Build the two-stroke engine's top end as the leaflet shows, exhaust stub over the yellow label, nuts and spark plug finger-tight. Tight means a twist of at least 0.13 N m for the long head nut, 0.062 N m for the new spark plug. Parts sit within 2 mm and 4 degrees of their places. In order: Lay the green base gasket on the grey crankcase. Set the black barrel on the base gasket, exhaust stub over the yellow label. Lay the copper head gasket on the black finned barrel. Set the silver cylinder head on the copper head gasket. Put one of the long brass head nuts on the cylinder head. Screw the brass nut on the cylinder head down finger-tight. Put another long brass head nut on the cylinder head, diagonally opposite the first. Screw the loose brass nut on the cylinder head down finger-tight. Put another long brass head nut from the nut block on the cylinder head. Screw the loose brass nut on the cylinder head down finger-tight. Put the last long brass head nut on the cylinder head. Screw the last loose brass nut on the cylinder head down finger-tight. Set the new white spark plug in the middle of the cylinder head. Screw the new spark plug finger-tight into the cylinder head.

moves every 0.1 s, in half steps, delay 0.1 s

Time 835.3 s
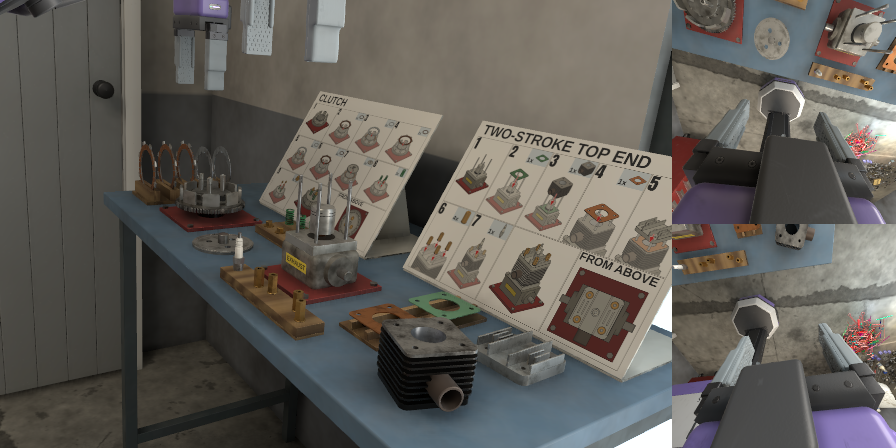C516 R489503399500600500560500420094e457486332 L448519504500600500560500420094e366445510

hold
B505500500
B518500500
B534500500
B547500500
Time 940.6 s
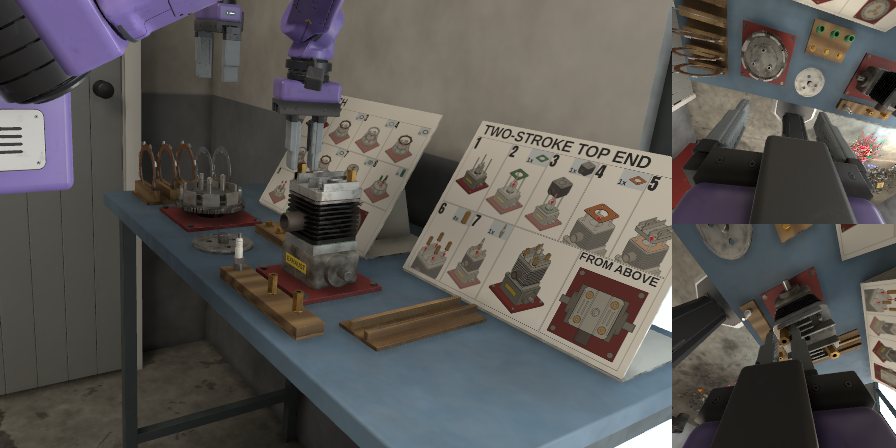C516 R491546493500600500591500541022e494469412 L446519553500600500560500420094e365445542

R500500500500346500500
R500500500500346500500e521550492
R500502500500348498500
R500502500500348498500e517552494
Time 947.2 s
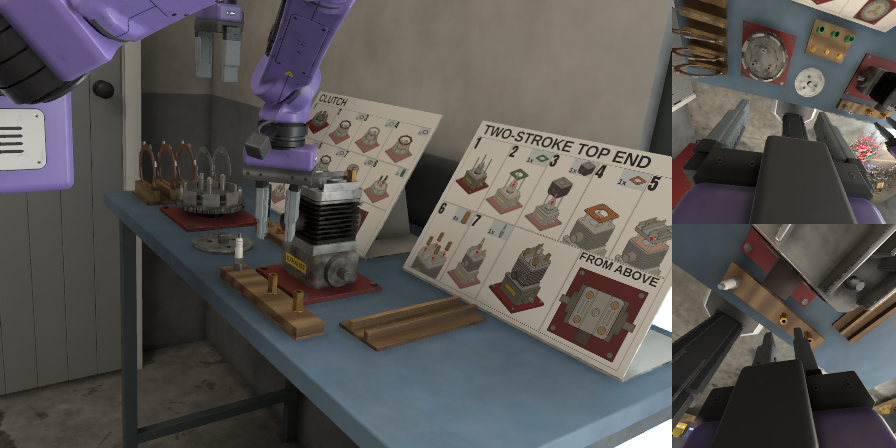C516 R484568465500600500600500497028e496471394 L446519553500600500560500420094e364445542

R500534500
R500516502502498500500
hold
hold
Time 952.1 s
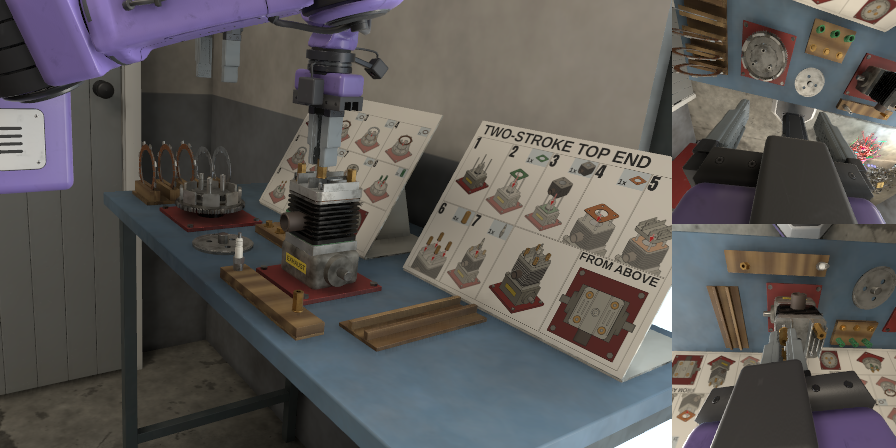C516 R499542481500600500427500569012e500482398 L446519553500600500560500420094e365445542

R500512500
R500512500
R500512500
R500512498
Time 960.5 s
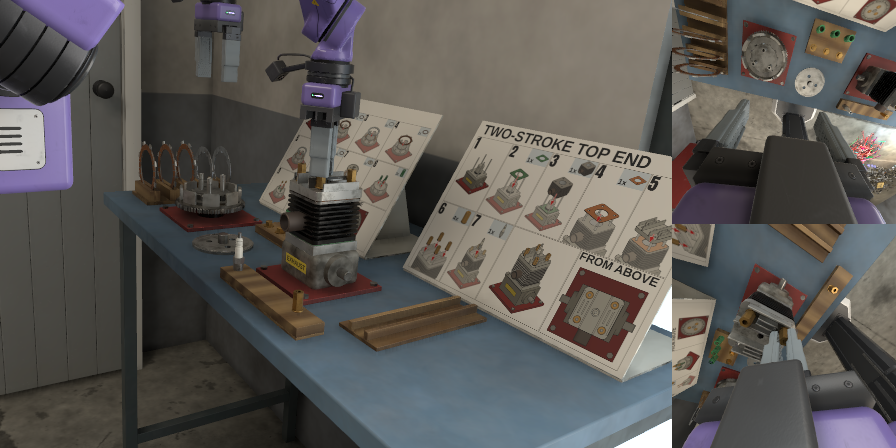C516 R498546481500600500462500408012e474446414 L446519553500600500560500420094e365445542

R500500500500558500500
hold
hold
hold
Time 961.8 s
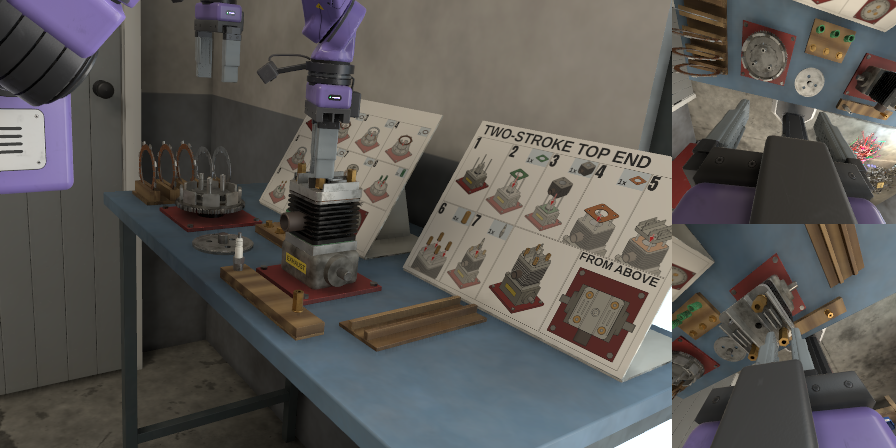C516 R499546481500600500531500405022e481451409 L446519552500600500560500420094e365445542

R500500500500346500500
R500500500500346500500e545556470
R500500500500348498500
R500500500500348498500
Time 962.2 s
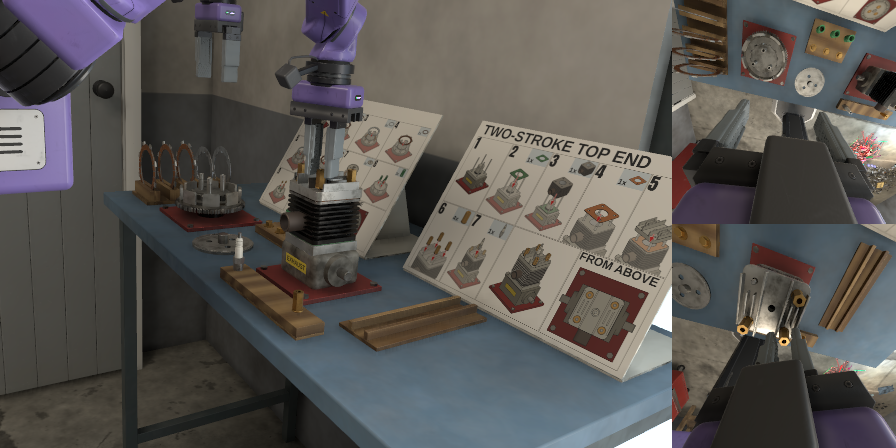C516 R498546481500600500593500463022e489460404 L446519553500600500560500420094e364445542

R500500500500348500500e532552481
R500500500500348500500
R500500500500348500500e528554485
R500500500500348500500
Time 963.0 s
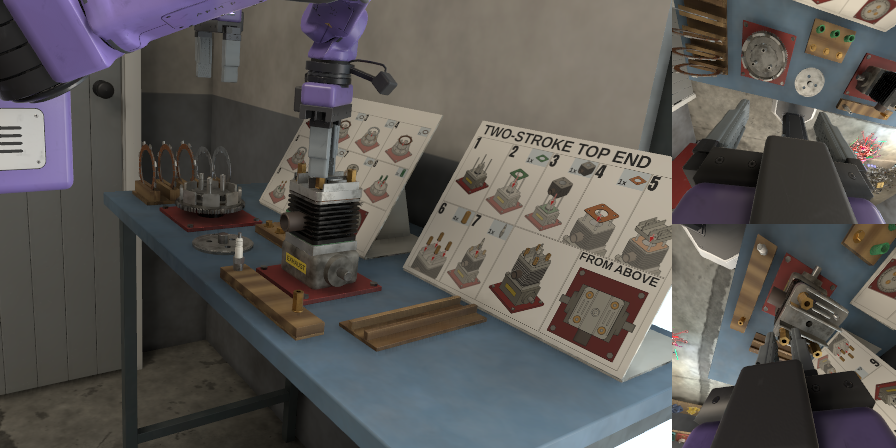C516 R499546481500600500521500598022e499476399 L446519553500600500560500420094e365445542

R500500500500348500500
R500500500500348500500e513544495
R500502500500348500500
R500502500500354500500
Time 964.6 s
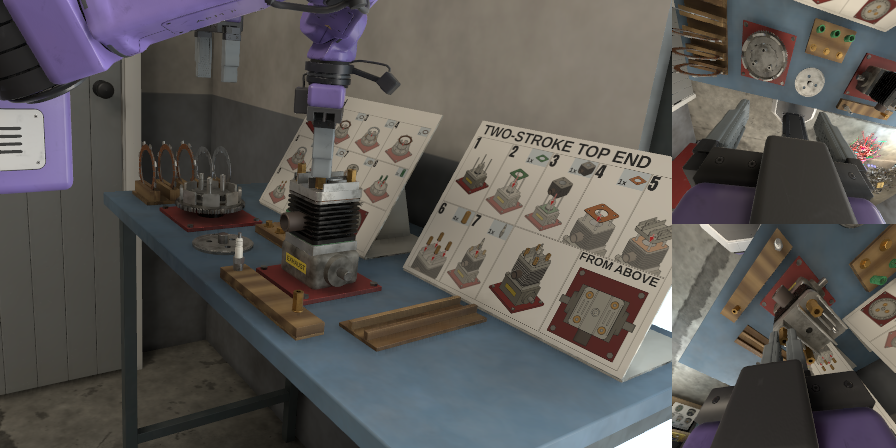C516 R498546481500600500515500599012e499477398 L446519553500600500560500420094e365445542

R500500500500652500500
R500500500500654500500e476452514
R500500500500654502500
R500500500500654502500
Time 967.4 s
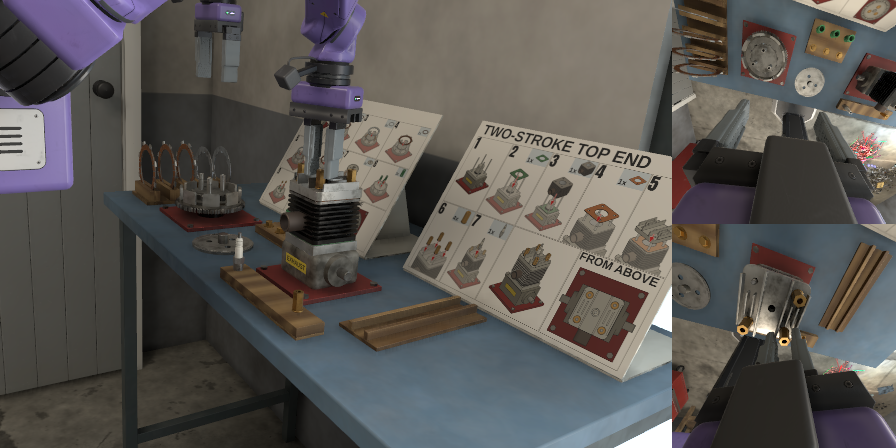C516 R498546481500600500593500463022e490460404 L446519553500600500560500420094e364445542

R500500500500348500500e532554481
R500500500500348500500
R500500498500348498500e526552485
R500500498500348498500
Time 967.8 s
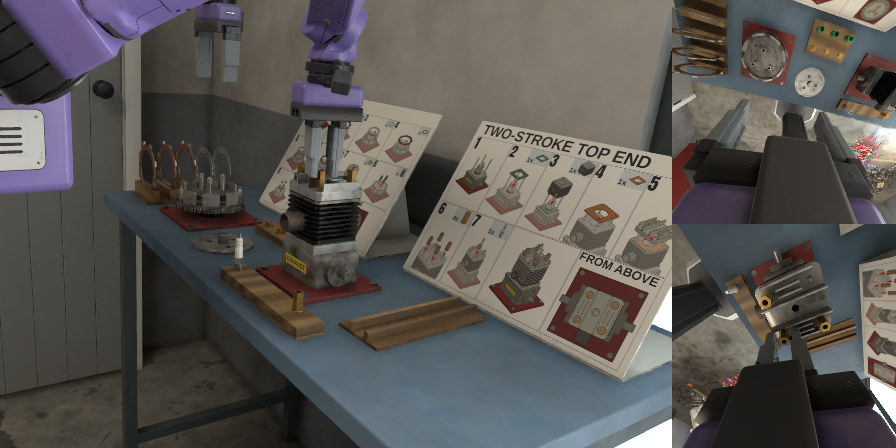C516 R498546481500600500588500547022e495469400 L446519553500600500560500420094e364445542

R498500500500346500500
R500500500500346500500e519546492
R500500500500346500500
R500500500500348500500e517550492
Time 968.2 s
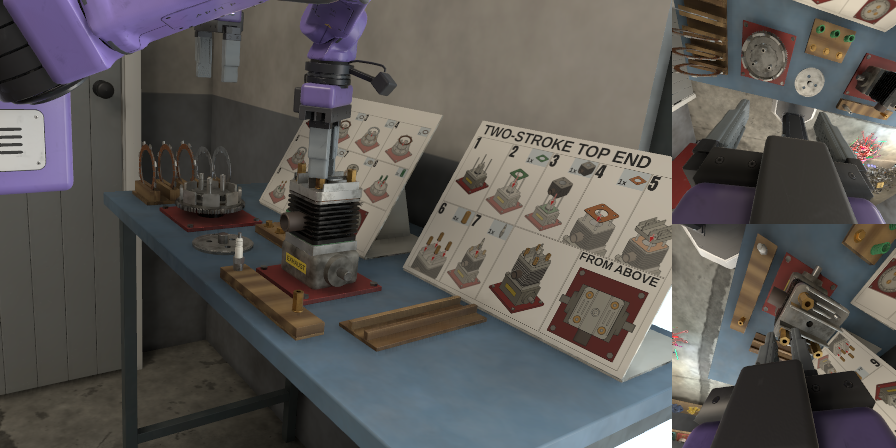C516 R498546481500600500521500598022e499476399 L446519553500600500560500420094e365445542

R500500500500348500500
R500500500500348500500
R500500500502348500500
R500500500502354500500e508540497
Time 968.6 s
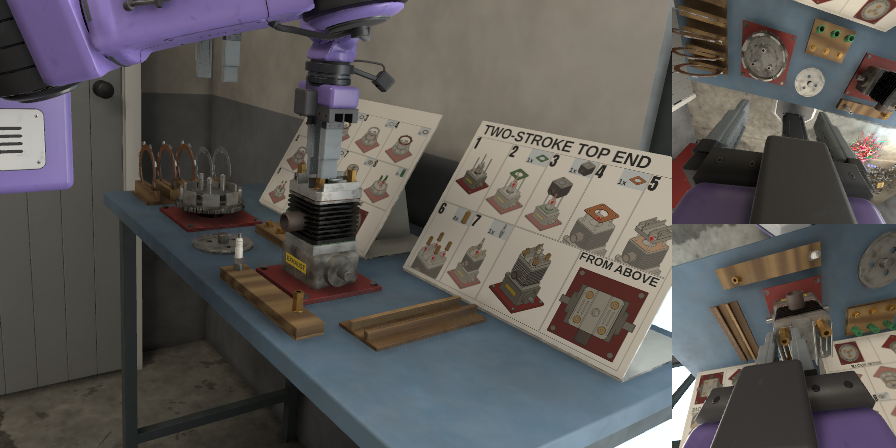C516 R499546481500600499439500579022e501484398 L446519553500600500560500420094e365445542

R500500500500394500500
hold
hold
hold
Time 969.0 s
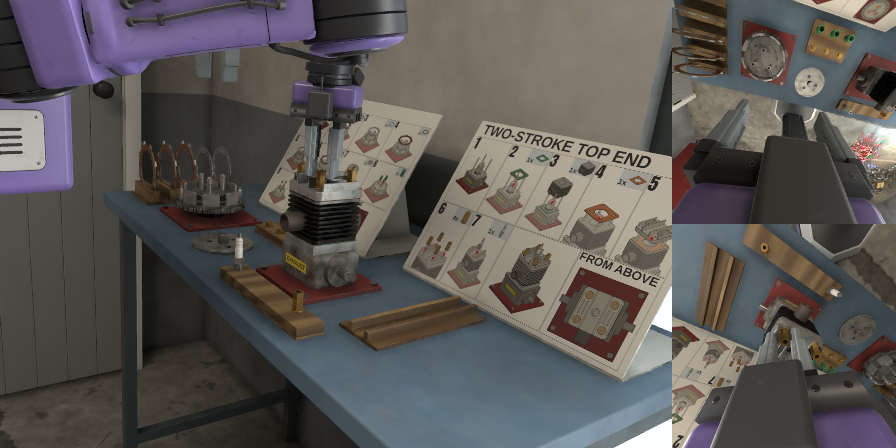C516 R499546481500600500403500524022e502489398 L446519553500600500560500420094e364446542

R498500500
hold
R498500500500526500478
R500500500500572500500
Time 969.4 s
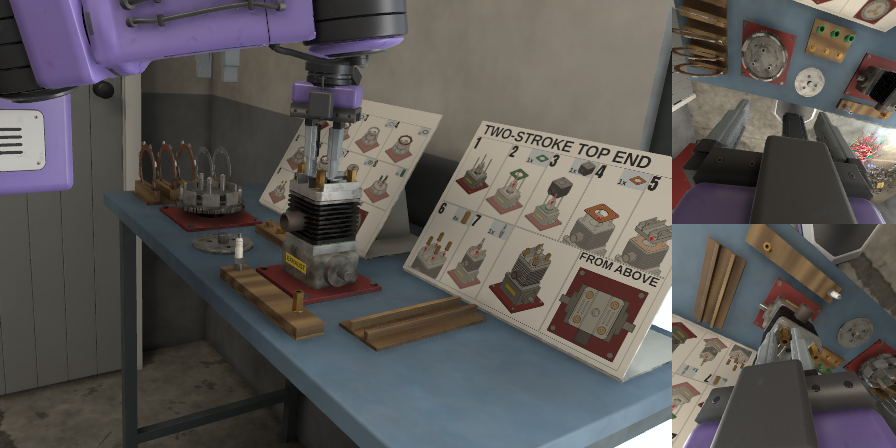C516 R498546481500600500403500523022e502489398 L446519553500600500560500420094e365446542

R500500500500616500500e494472499
R500500500500642500500
R500500500500650500500
R502500500500652500500e490460503
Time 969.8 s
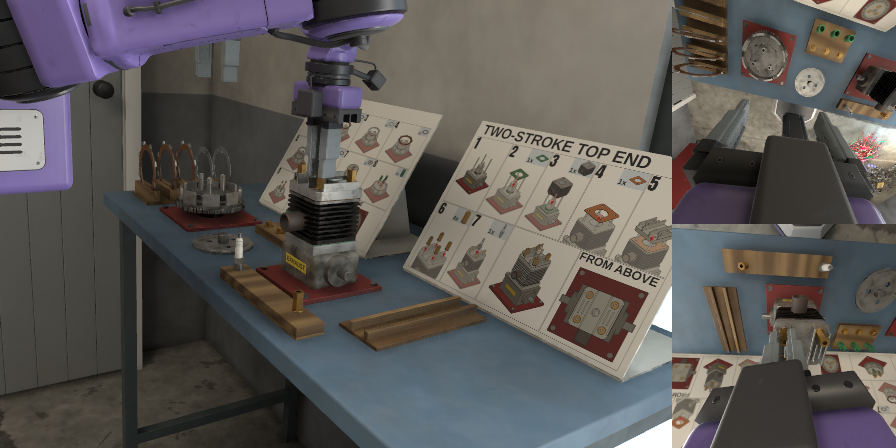C516 R498546481500600500434500575012e501485398 L446519553500600500560500420094e365445542

R502500500500654500500
R502500500500654500500e487460505
R502500500500654500500
R502500498500652500500e481454508
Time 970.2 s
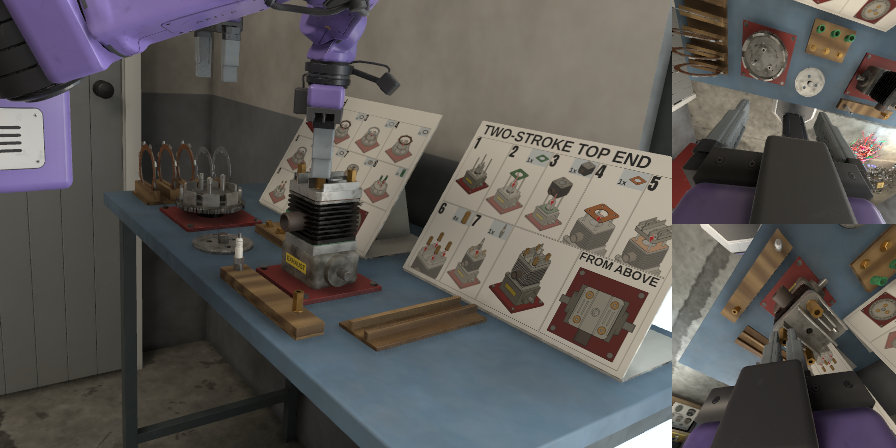C516 R498546481500600500515500599012e499478398 L446519553500600500560500420094e365445542

R502500498500652500500
R502500498500654500500e479456512
R500500498500654500500
R500500498500654500500
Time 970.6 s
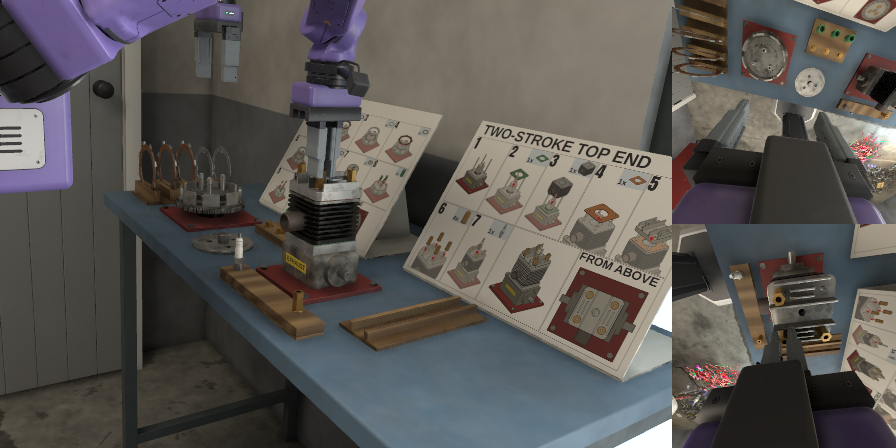C516 R498546481500600500586500552012e496470400 L446519553500600500560500420094e365445542

R500500498500652500500e470450521
R500500498498652502500
R500500498498652502500e463450524
R500500498500654502500
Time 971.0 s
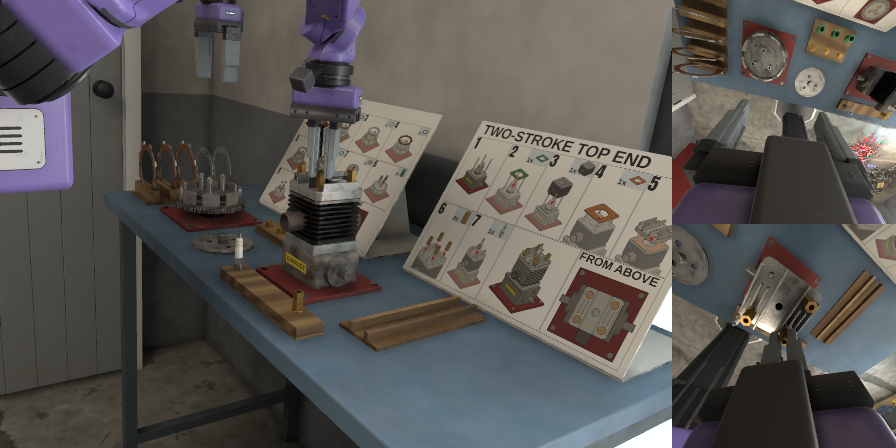C516 R498546481500600500595500468012e491462403 L446519553500600500560500420094e365445542

R500500498500654500500e455448532
R500500498498654500500
R500500498498652500500e448452539
R500500498498652500500
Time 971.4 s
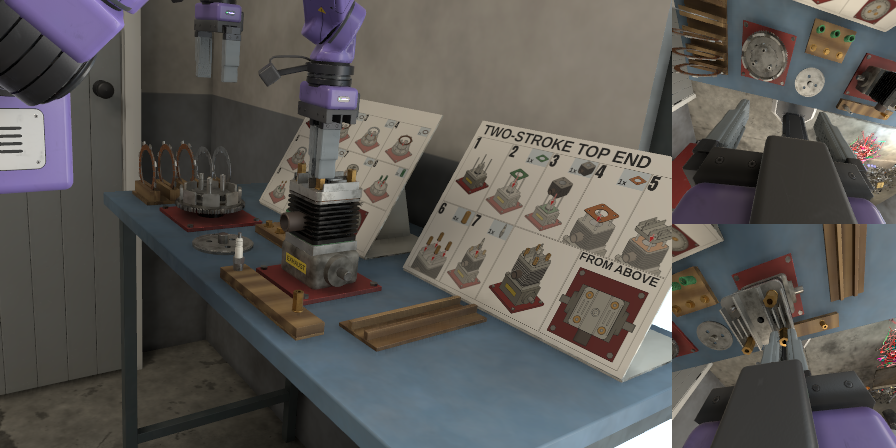C516 R499546481500600500536500407012e484453407 L446519553500600500560500420094e365445542

R500500500500652500500e441458544
R500500500500654500500
R500500500500628500500
R500500500498580500500
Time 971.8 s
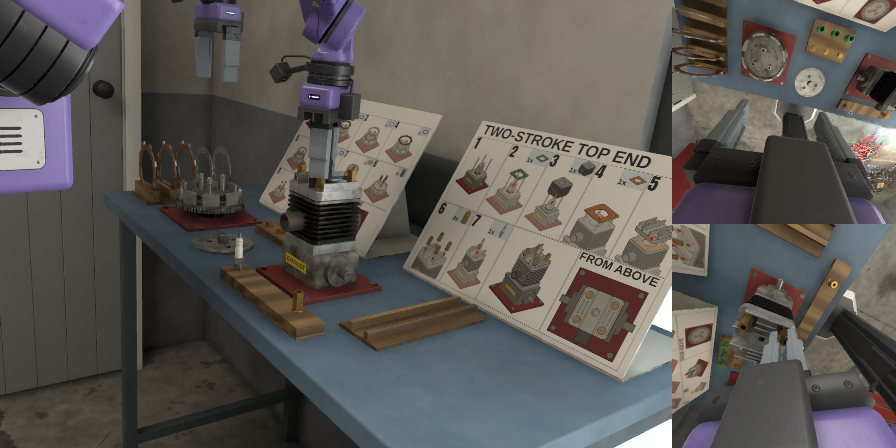C516 R499546481500600500452500412012e474446414 L446519553500600500560500420094e365445542

R500500500498510500510e498500502
R500500500498438500500
R500500498500386500500
R502500498500358498500e559536454
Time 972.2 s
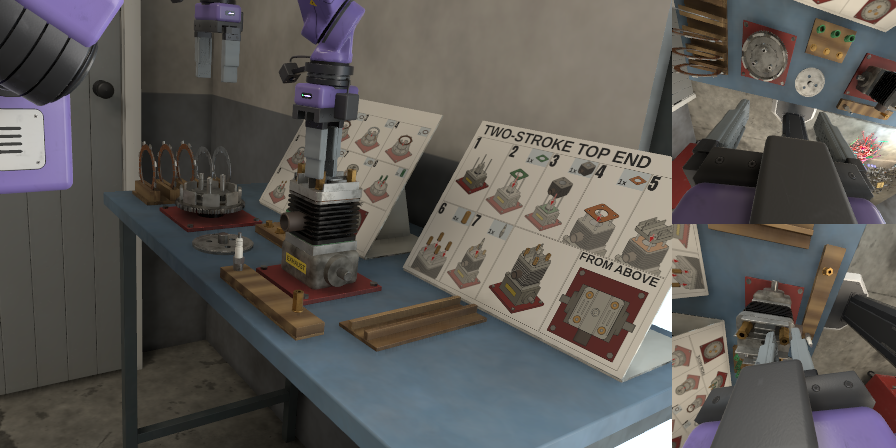C516 R498546481500600500449499414022e472445417 L446519553500600500560500420094e365445542

R500500498500348500500
R500500500500346500500
R500500500500348500500e556550460
R500500500500348500500
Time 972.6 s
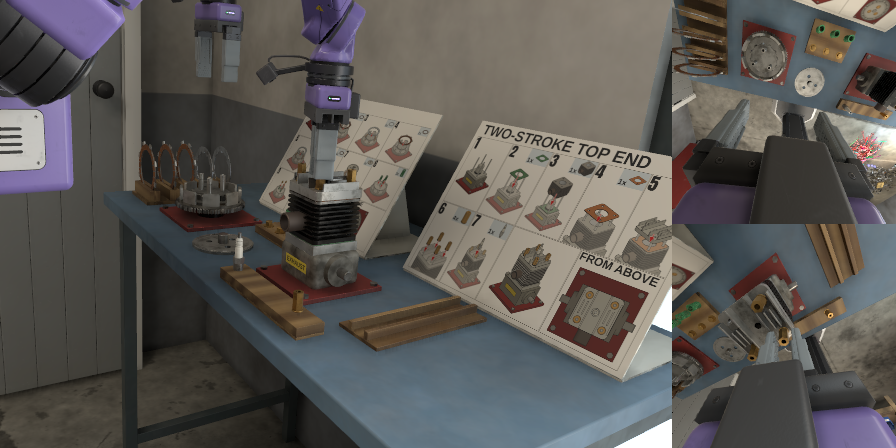C516 R498546481500600500531500405022e481451410 L446519553500600500560500420094e364445542

R500500500500348500500e550556465
R502500500500348500500
R502500500500348500500
R500500500500348500500e537554476
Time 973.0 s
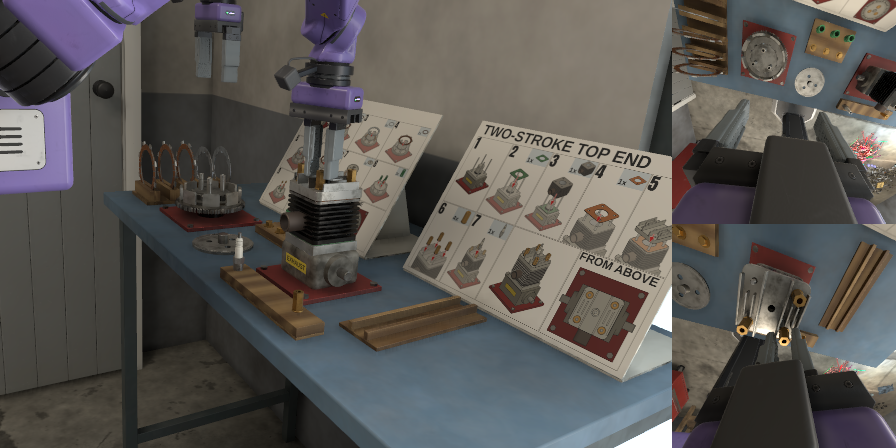C516 R498546481500600500593500463022e489460404 L446519553500600500560500420094e364445542

R500500500500346500500
R500500500500346500500
R500500500500348500500e526550485
R500500500500348500500
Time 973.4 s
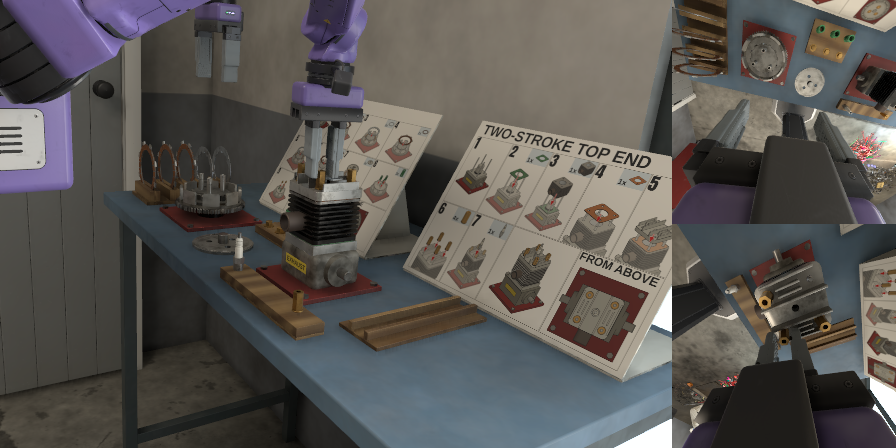C516 R499546481500600500588500547022e495468401 L446519553500600500560500420094e365445542

R500500500500348500500
R500500500502346498500e519548488
R500500500502346500500
R498500498500348500500e517550492
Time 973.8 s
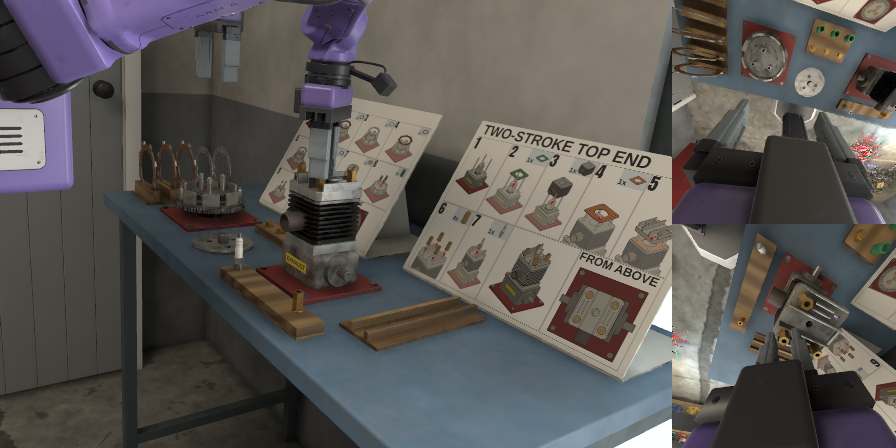C516 R498546481500600500521500598022e498476399 L446519553500600500560500420094e365445542

R500500498500348500500
R500500500500348500500
R500500500500346500500e511542495
R500500500500346500500
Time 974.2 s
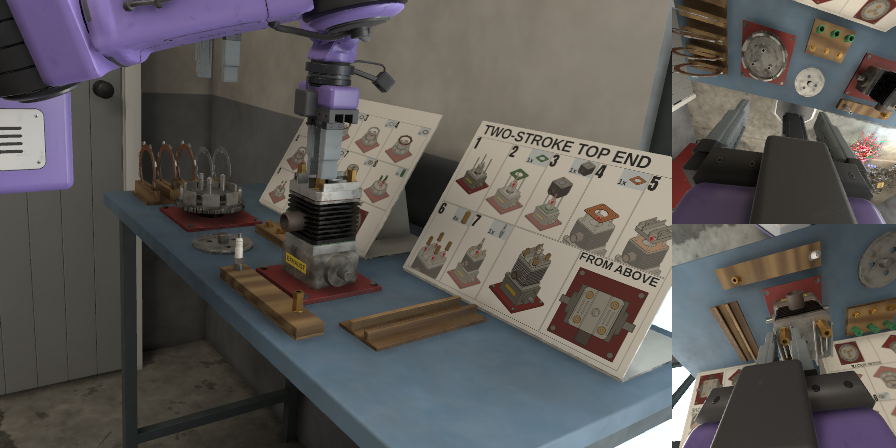C516 R499546481500600500439500579022e501483398 L446519553500600500560500420094e365445542

R500502500500372500500
R500500500500420500500
R500500500500490500478
R500500500502562500500e498490500
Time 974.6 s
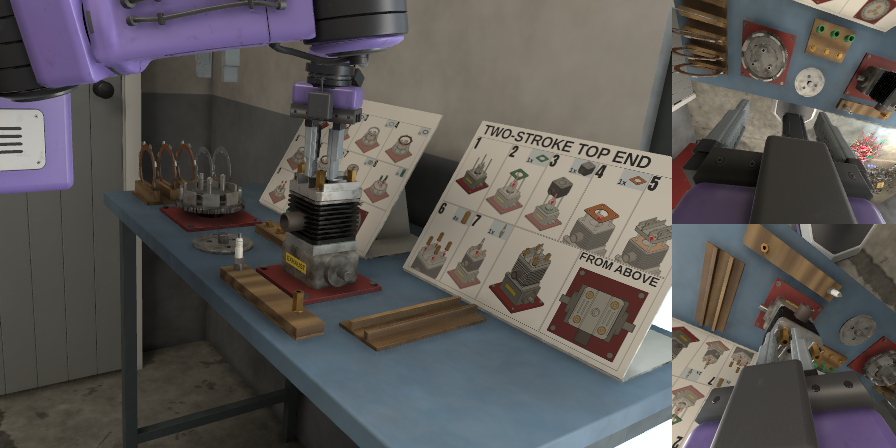C516 R499546481500600499403500525022e502489398 L446519553500600500560500420094e365445542

R500500500500616498500
R500500500500644500500
R500500500500652500500e490460503
R500500500500654500500
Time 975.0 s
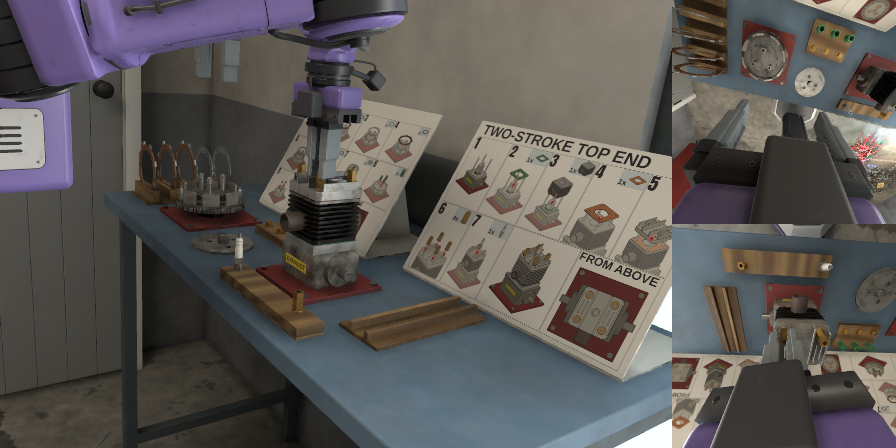C516 R498546481500600500434500576012e501485398 L446519553500600500560500420094e365445542

R500500500500654500500e487460505
R500500500500654500500
R500500500500654500500e485458507
R500500498500654500500
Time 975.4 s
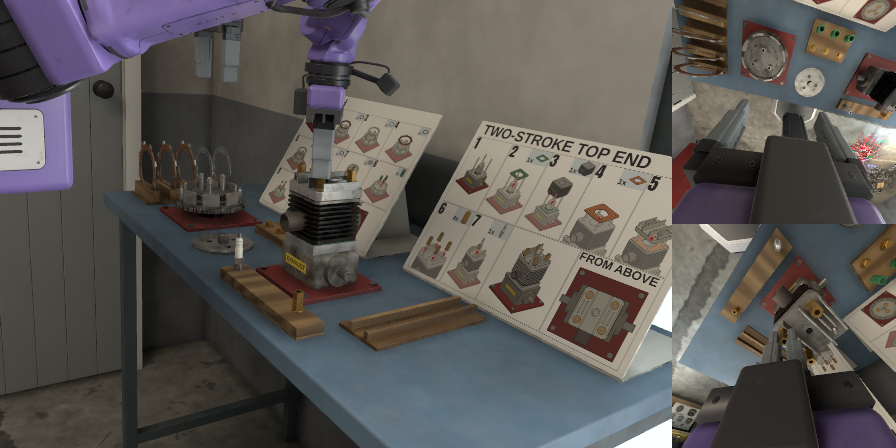C516 R498546481500600500516500599012e499478398 L446519553500600500560500420094e365445542

R500500498500654500500
R500500498500652500500e479454512
R500500498500652502500
R500500498500654502500
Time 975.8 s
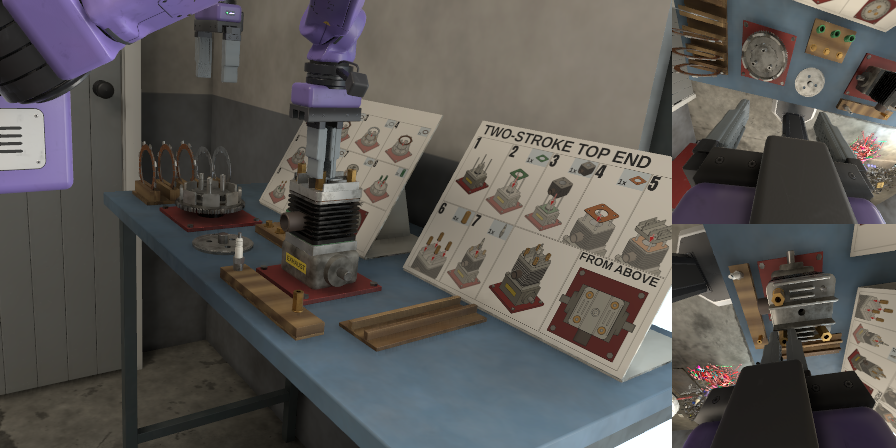C516 R498546481500600500586500551012e496471400 L446519553500600500560500420094e365445542

R500500500500654502500e470450519
R500500500500654500500
R500500500500654500500e465450525
R500500498500654500500
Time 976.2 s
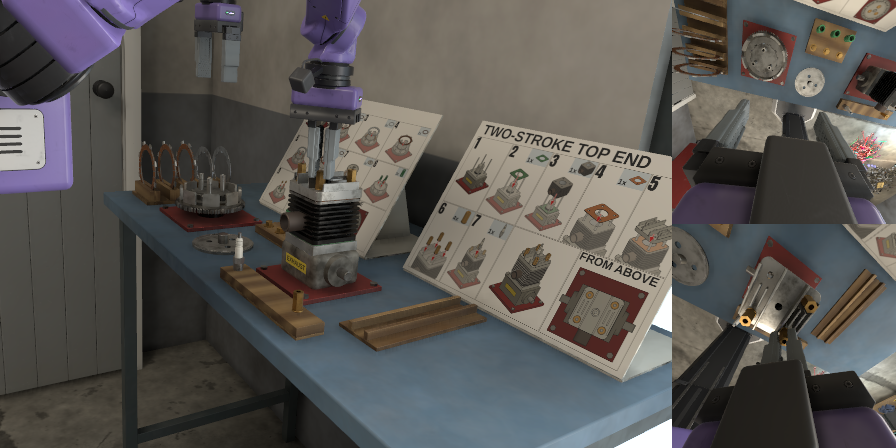C516 R498546481500600500594500467012e491462403 L446519553500600500560500420094e365445542

R500500498500654502500e457450530
R500500498500654502500
R500500498500654502500e448452539
R500500500498652500500
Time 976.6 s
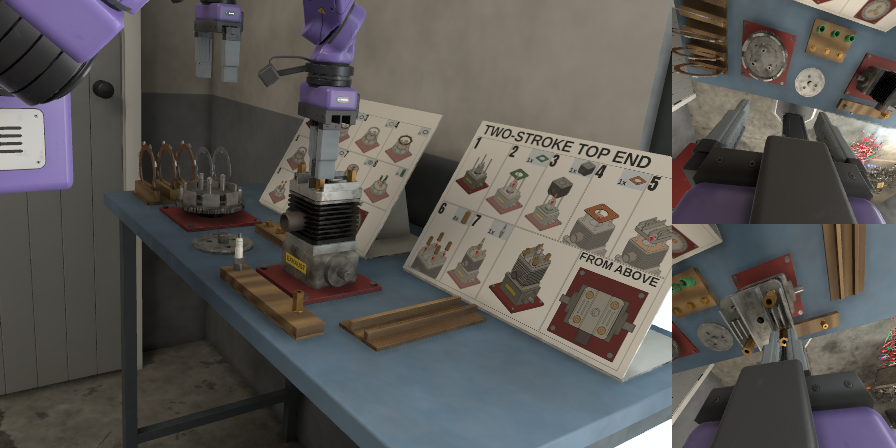C516 R498546481500600501535501406012e484454407 L446519553500600500560500420094e365445542

R500500500498642500500e445460543
R500500500498624500500
R500500500500602500500
R500500500500580500500
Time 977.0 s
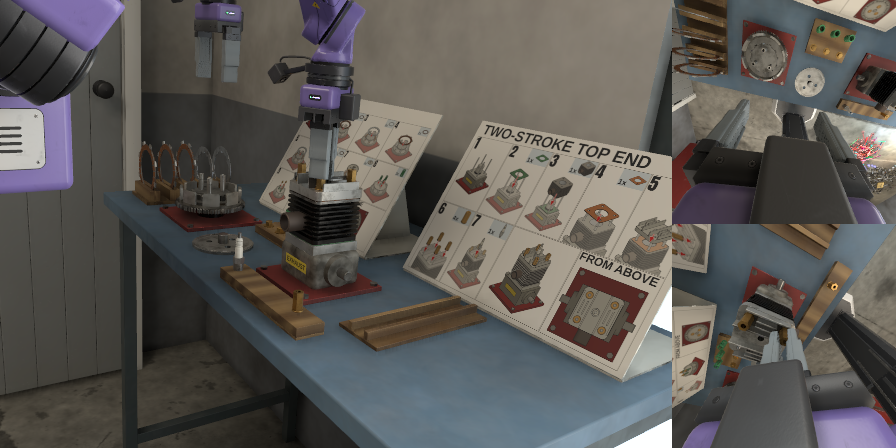C516 R498546481500600500458500409012e475447414 L446519553500600500560500420094e365445542

R500500500500556500500
hold
hold
R500500500500506500500
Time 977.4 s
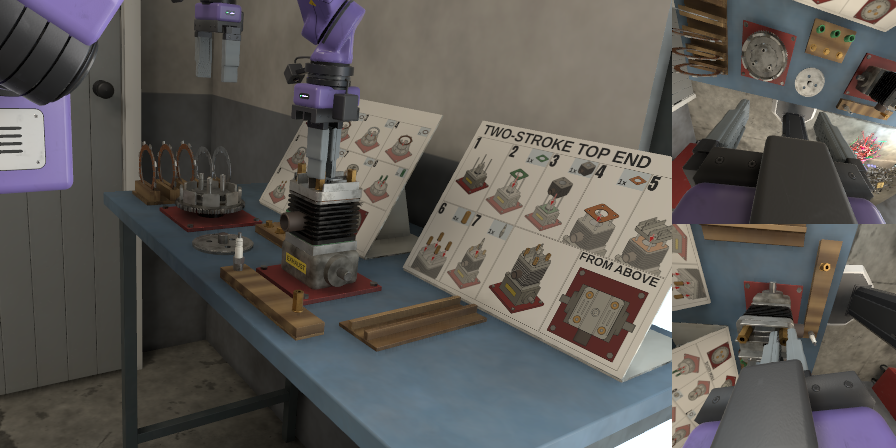C516 R498546481500600500433500425012e470444418 L446519553500600500560500420094e365445542

hold
hold
R500500500500502500510
hold
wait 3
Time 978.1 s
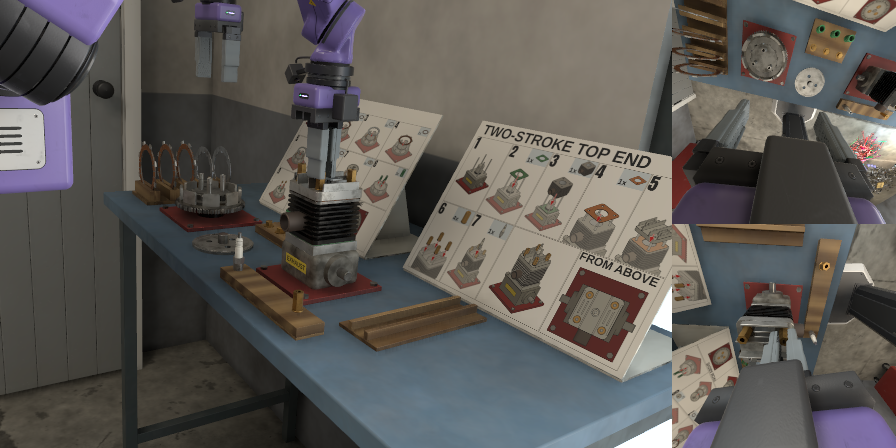C516 R498546481500600500433500426012e470444418 L446519553500600500560500420094e365445542

hold
R500498500
R500488500e501498490
R500472496500496500506e500494482
R498444484500466500500e501488452
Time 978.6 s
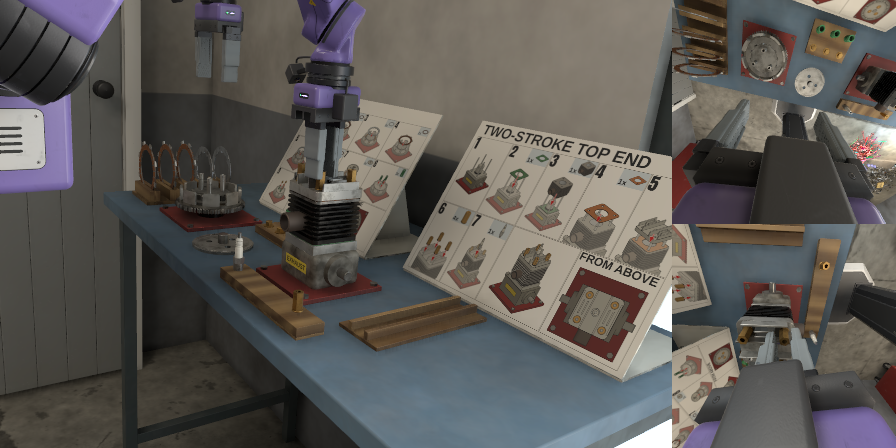C516 R498546481500600500432500427022e470444418 L446519553500600500560500420094e365445542

R495420467500434500500e504488422
R492418445500412498500e508492398
R489436427500408500500e512500385
R487468410498408500500e518512381
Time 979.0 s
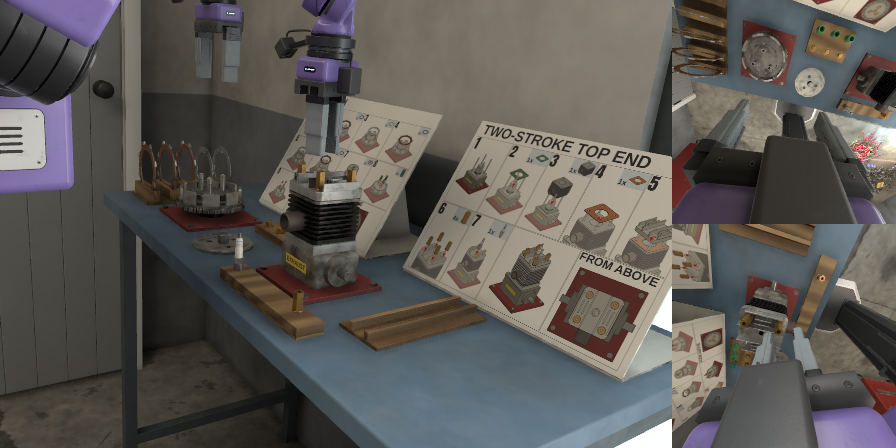C516 R498535477500600500455500411028e471442407 L446519553500600500560500420094e365445542

R486498404498406500500
R484538402498398500500
R483576408498386500500e549564398
R486614424498374500500e566586422
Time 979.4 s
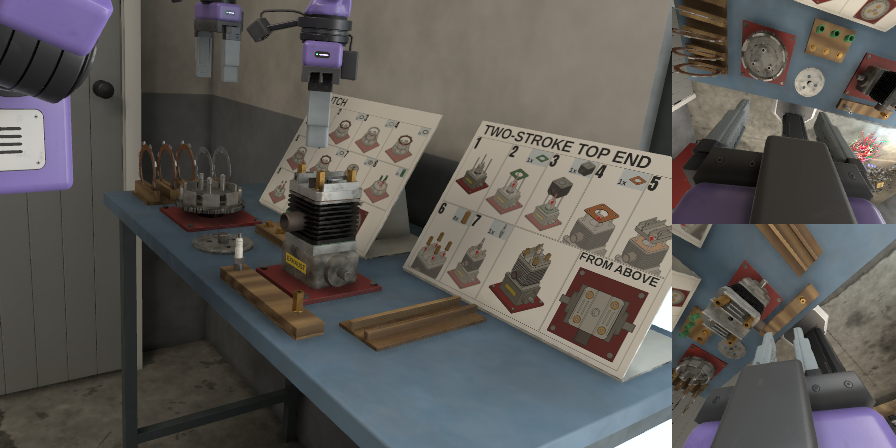C516 R496533462500600501507501400028e474445388 L446519553500600500560500420094e365445542

R489638447498366500500e577600452
R495648467498366500500e576600482
R498644484498374500500e568592501
R499626492500394500500
